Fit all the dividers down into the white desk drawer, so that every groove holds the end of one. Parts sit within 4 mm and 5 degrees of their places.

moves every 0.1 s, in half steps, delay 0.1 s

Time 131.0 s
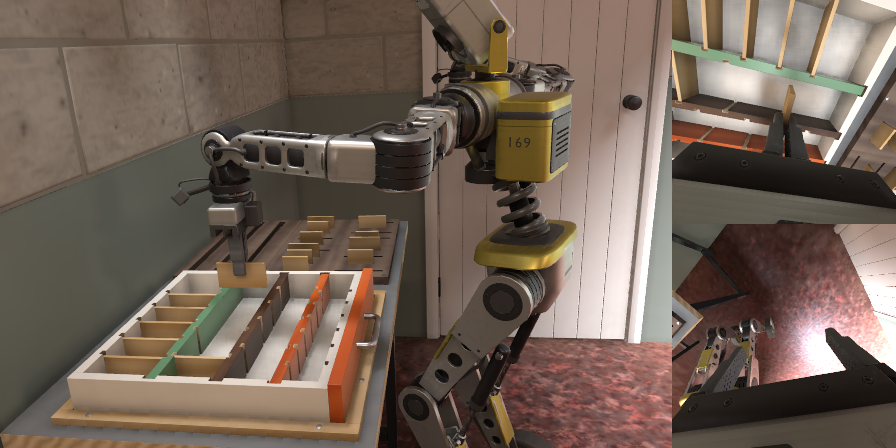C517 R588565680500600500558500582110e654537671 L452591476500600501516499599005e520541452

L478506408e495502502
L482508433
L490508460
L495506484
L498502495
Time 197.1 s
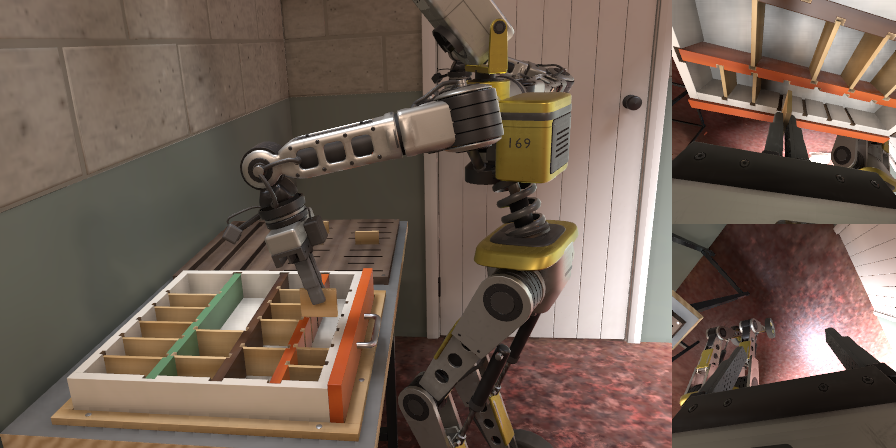C517 R588565680500600500558500582110e654537671 L487592449529596496517499599005e542527449

L500500500
hold
L500502500
L499510502
L499520502
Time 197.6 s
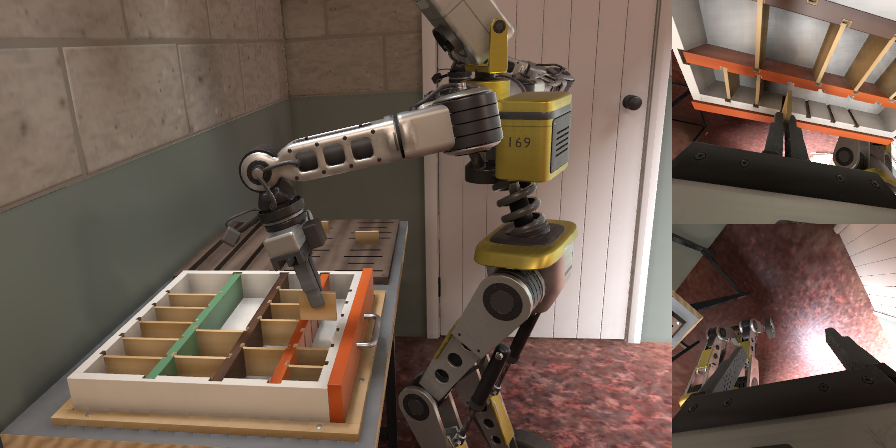C517 R588565680500600500558500582110e654537671 L487593448529596495517499599005e542528448

L500524500
L500526500
L500534500
L499540502
L499544502
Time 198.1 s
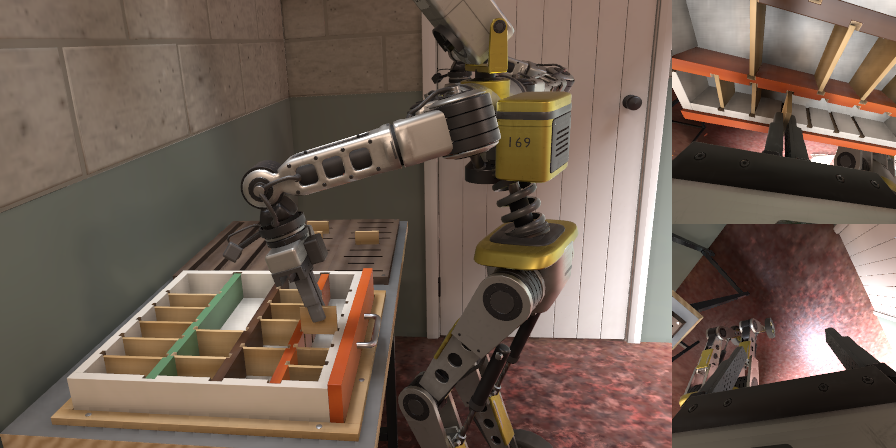C517 R588565680500600500558500582110e654537671 L487600448529596495517499599005e541529448

L500544500
L500534500
L500520500
L500510500
hold
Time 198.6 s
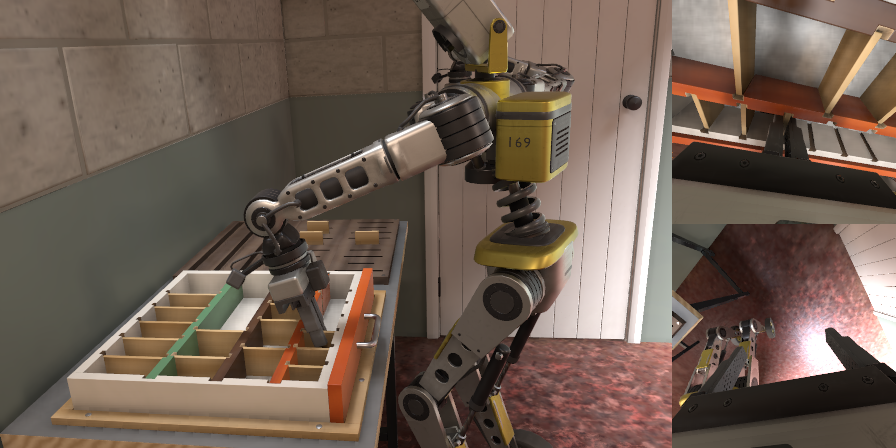C517 R588565680500600500558500582110e654537671 L487610448529596495517499599005e538531448

hold
L500502500500500500521
hold
hold
hold
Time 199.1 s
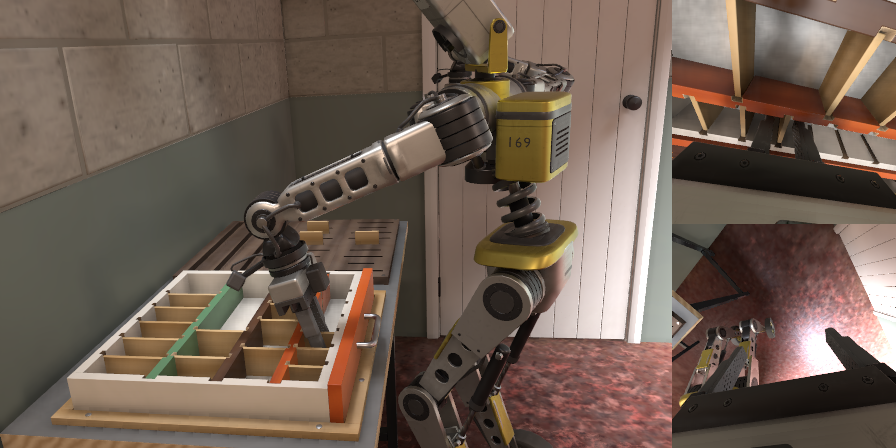C517 R588565680500600500558500582110e654537671 L487610448529596495517500599026e538531448

L500498500
L500490500
L500482500
L500470500e512498500
L500460504e512498500
L502454526499500502500e516496500
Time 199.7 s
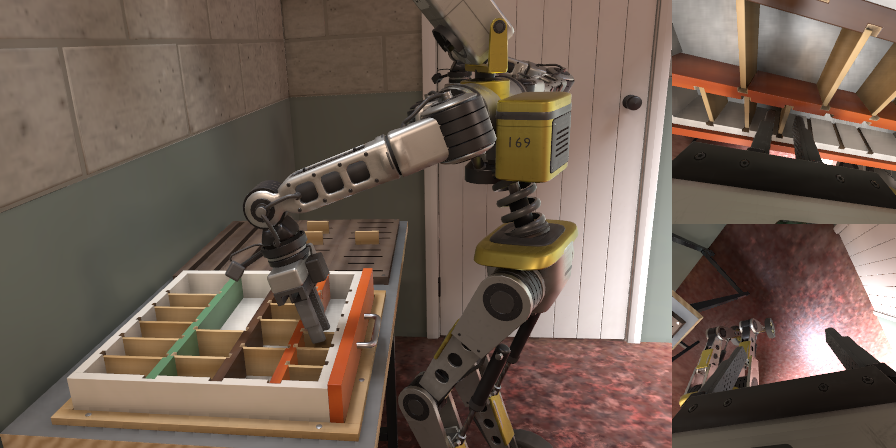C517 R588565680500600500558500582110e654537671 L487605448529596495517500599026e539530448

L502456554501500503500
L500472582500500504500
L500488603500500504500
L499498612503500504500
L498500614503500504500
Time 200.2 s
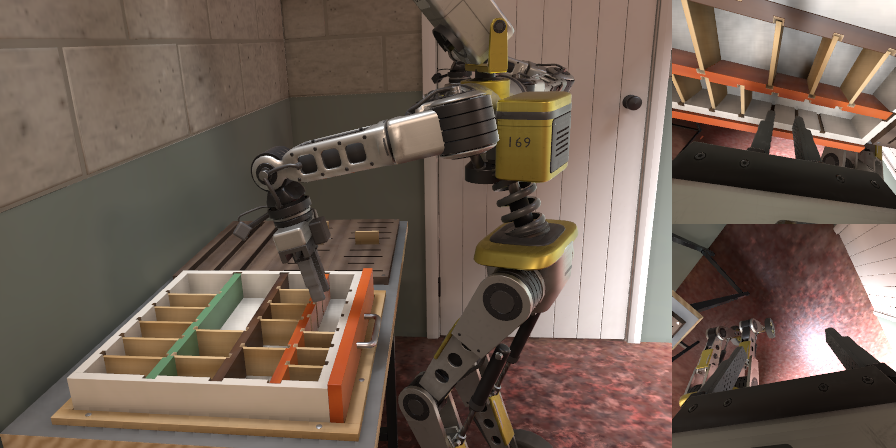C517 R588565680500600500558500582110e654537671 L487597468525597495517501598026e541529448

L497500613e453516501
L497502613503498504500
L497502613502498505500
L499500612
L501500613503500504500
